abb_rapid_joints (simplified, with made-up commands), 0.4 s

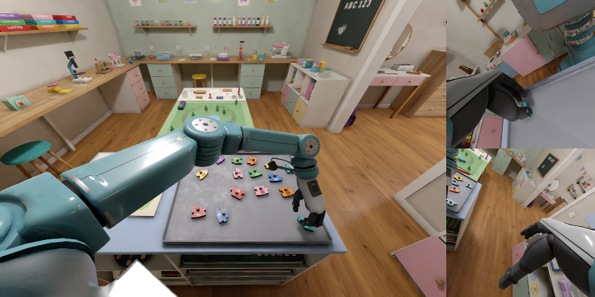R joints 87 122 -43 121 111 -78 8, 311 -481 351, 0 0 -100, 100 0 0, 96, tips 15 -12 123, 21 106 124, 4 106 125. L joints 94 1 -99 56 127 -71 -85, 487 -63 66, 0 0 -100, 65 76 0, 23, tips 15 -28 125, 23 -65 125, 7 -66 125. Torso joints 227. Base. Head 29 41. Camera 176 41 529, 66 37 -65, 49 -87 0
T_ROB_R: MoveAbsJ [87.4,122.0,-43.3,121.5,111.3,-77.8,7.8], v10, fine, tool0;
T_ROB_R: g_MoveTo 96.0;
T_ROB_R: Set_thumb [15.0,-12.0,123.1];
T_ROB_R: Set_index [21.2,105.6,124.3];
T_ROB_R: Set_middle [4.0,106.3,125.3];
T_ROB_L: MoveAbsJ [93.7,0.7,-99.2,55.6,126.6,-71.4,-85.2], v10, fine, tool0;
T_ROB_L: g_MoveTo 23.1;
T_ROB_L: Set_thumb [14.8,-27.5,124.9];
T_ROB_L: Set_index [23.3,-65.4,125.3];
T_ROB_L: Set_middle [6.5,-65.8,125.1];
Set_torso [227.1];
Set_base [0.0,0.0,0.0];
Set_head [29.5,40.7];

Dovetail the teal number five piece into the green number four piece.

T_ROB_R: MoveAbsJ [87.3,121.9,-43.0,121.6,111.3,-77.9,8.1], v100, fine, tool0;
T_ROB_L: MoveAbsJ [93.7,0.8,-99.2,55.8,126.6,-71.3,-85.2], v100, fine, tool0;
T_ROB_L: g_MoveTo 23.6;
T_ROB_L: Set_thumb [14.9,-27.2,125.0];
T_ROB_L: Set_index [23.2,-65.4,125.3];
T_ROB_L: Set_middle [6.6,-65.8,125.0];
Set_base [9.5,-35.9,0.0];
